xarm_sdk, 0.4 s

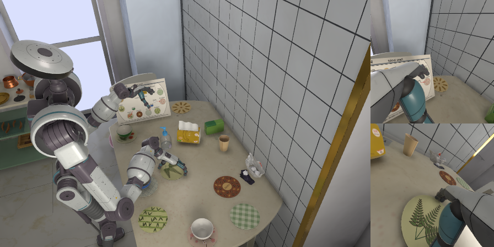R 532 -62 7, 0 -3 -100, 80 -60 2, 119, tips 20 -31 142, 30 146 143, 5 149 144. L 548 413 255, 61 -26 -74, -40 -92 0, 119, tips 21 31 141, 30 -147 142, 6 -147 143. Base. Camera 229 -1295 1441, 24 73 -64, 94 -35 -4
right.set_servo_cartesian([531.9, -61.6, 6.7, 179.0, 1.3, 53.3])
right.set_gripper_position(850)
right.move_thumb(20.5, -30.8, 142.0)
right.move_index(30.0, 146.5, 143.2)
right.move_middle(5.2, 148.9, 143.7)
left.set_servo_cartesian([547.7, 413.0, 255.3, -179.9, -41.9, -23.4])
left.set_gripper_position(850)
left.move_thumb(20.9, 31.1, 141.3)
left.move_index(30.1, -146.9, 142.2)
left.move_middle(5.7, -147.3, 143.2)
base.move(0.0, 0.0, 0.0)

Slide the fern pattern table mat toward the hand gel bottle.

right.set_servo_cartesian([462.5, 13.7, -0.4, 180.5, 1.3, 63.8])
right.move_thumb(19.9, -27.9, 143.6)
right.move_index(30.0, 141.0, 145.7)
right.move_middle(5.8, 143.7, 145.8)
left.set_servo_cartesian([548.3, 413.2, 255.1, -179.9, -41.9, -23.4])
left.move_thumb(21.4, 31.3, 141.4)
left.move_index(29.9, -146.7, 142.8)
left.move_middle(5.8, -147.3, 142.9)
base.move(0.1, 0.0, 0.0)
